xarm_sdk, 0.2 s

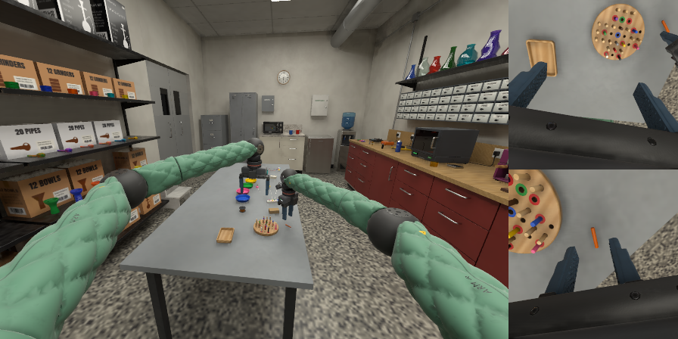R 1047 38 62, 0 -1 -100, 83 -56 0, 40. L 968 197 218, 0 0 -100, 0 -100 0, 110. Camera 159 23 575, 94 20 -29, 21 -98 0
right.set_servo_cartesian([1047.3, 38.0, 62.4, 179.8, 0.3, 55.8])
right.set_gripper_position(308)
left.set_servo_cartesian([968.3, 197.1, 217.6, 180.0, 0.1, 0.0])
left.set_gripper_position(850)

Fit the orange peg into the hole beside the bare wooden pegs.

right.set_servo_cartesian([1047.9, 38.0, 62.5, 179.8, 0.3, 55.8])
left.set_servo_cartesian([967.9, 196.2, 218.8, 180.0, 0.1, 0.0])
